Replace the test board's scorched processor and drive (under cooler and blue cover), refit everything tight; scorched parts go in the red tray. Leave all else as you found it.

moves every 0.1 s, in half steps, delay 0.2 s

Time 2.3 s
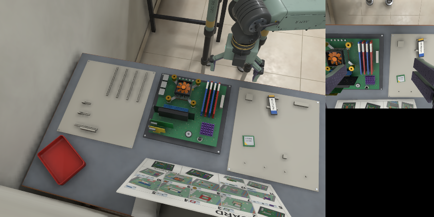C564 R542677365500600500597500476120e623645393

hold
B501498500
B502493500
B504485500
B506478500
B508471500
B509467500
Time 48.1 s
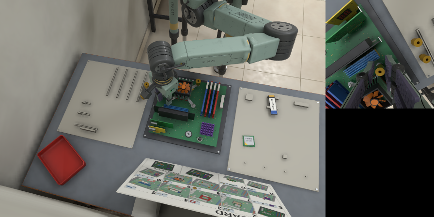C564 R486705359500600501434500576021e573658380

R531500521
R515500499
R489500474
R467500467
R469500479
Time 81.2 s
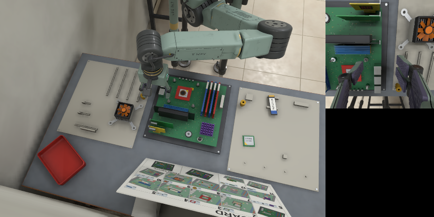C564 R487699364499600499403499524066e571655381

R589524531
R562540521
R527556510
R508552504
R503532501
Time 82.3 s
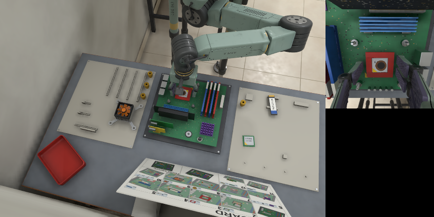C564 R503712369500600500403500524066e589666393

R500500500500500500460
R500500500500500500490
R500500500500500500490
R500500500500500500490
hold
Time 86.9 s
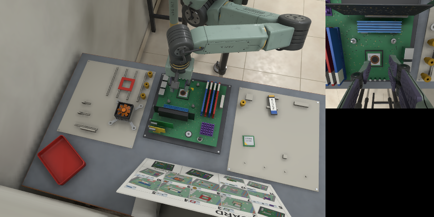C564 R501706370499600500403499524036e588664393

R500516500
hold
hold
R500502500500500500490
R500502500500500500490
R500502500500500500490
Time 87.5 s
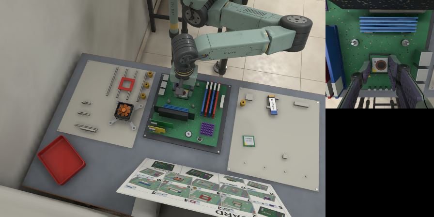C564 R503712369500600500403500524036e589666393

R500502500500500500490
R500502500500500500490
R500502500500500500490
R500502500500500500490
hold
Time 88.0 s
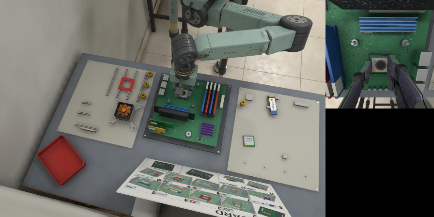C564 R503712369500600500403500524031e589666393

hold
hold
R500488500
R497470497
R481450487498500501500
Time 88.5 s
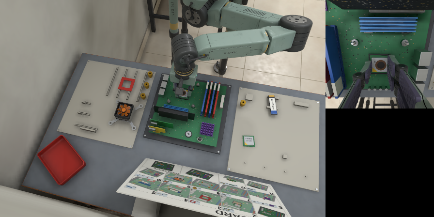C564 R503711369500600500403500524031e589665393

R461438478
R438446466496500501500
R419458456495500504500
R413468449496500506500
R413470449496500506500
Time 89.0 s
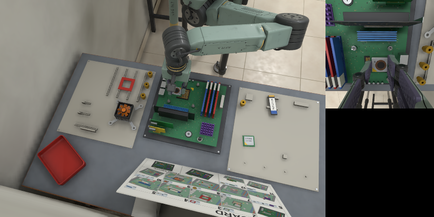C564 R492698363499600498403499524031e576655385

R413476449493500504500
R410482446493500504500
R407490445493500504500
R410498446494500506500
R409508444492500507500e421510466
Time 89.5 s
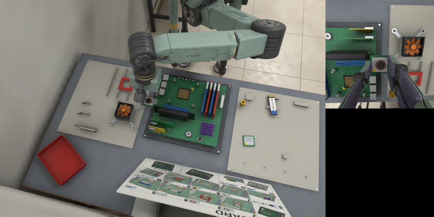C564 R465691348495600494403497524031e554650373

R411516444
R411522444493500504500
R414522445491500505500
R411524444492500507500
R408526443494500506500
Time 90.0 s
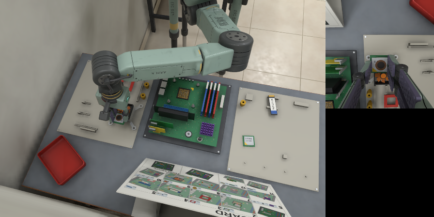C564 R444694335492599490403494525031e531653366

R411526444493500504500
R411524444493500504500
R413524443493500504500
R414524445493500504500
R419524447494500506500
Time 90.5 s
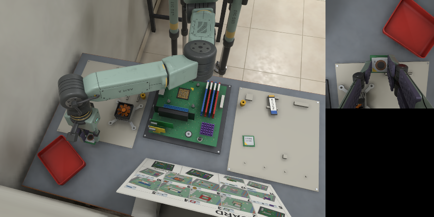C564 R417701318487598486404491525031e505659364

R429522452493500504500
R455524469
R478522484494500502500
R493514492
R499506496
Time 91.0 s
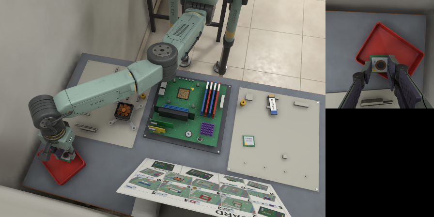C564 R401707309485597482404489525031e485665369

hold
hold
R497514497
R494530494
R494534494
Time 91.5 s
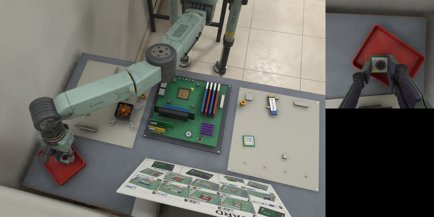C564 R401707308484597481404489525031e485666368

R496530495
R497516497
R497506499500500500510
R500500500500500500509
hold
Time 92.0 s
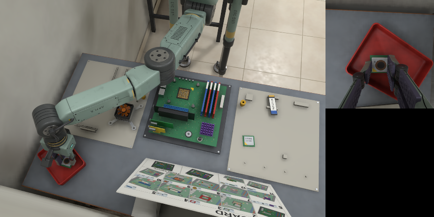C564 R400714307484597481404489525031e484669368

hold
R500500500
hold
hold
hold
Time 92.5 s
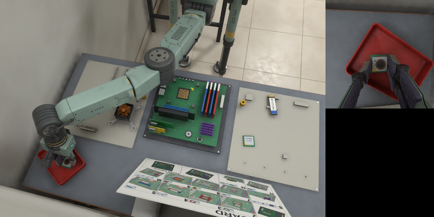C564 R400714307484597481404489525040e484669368

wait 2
R503482503
R513464508500504500496
R544452510499518496500
R574454513497536491500
R597470511496548489500
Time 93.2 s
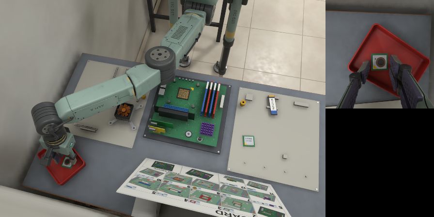C564 R404708308484597482405491531037e489665367

R610486511497556486500
R615494509497560486500
R615496509497562486500
R611496509498560488500
R613496508500560487500
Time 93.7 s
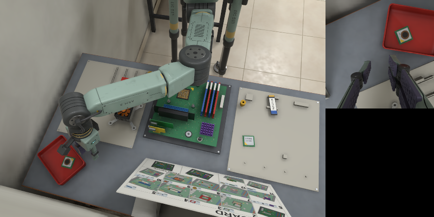C564 R433703311487598484433503574036e519660362

R613496510500560487500
R613498510498560488500
R615500509498560488500
R613500510500560487500
R611500511501562489500
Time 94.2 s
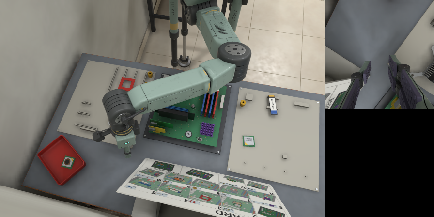C564 R463702314490599488483510598036e546661366

R613504510501562489500
R613506510501560489500e576524531
R611508511501560491500
R611510511501560491500
R613512510501560491500e566506545
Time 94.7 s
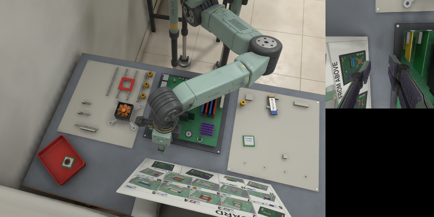C564 R490703316493599491534511593036e568666374

R610514511502560493500e562494551
R614514512502562493500e557500550
R610512511502560493500e552498552
R611512511502560493500e548492555
R610512511504560492500e542502549
